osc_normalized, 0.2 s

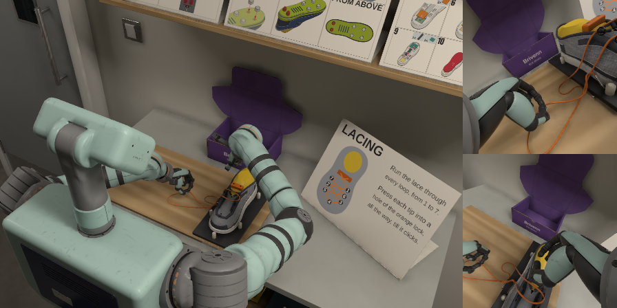R 553 32 180, -23 39 -89, 97 0 -24, 3, tips 14 28 90, 15 51 92, 6 37 62. L 510 166 45, 0 -31 -95, -100 0 0, 0, tips 16 -33 91, 17 -42 92, 5 -36 56. Base. Camera -366 -492 1150, 66 37 -65, 49 -87 0

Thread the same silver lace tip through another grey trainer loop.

[0.000, 0.000, 0.000, 0.000, 0.000, 0.000, 0.92, 0.000, 0.000, 0.000, 0.000, 0.000, 0.000, 0.000, 0.000, 0.000, 0.028, 0.100, 0.067, 0.000, 0.000, 0.000, 1.00, 0.000, 0.000, 0.000, 0.000, 0.000, 0.000, 0.000, -0.003, -0.007, 0.000, 0.000, 0.000]
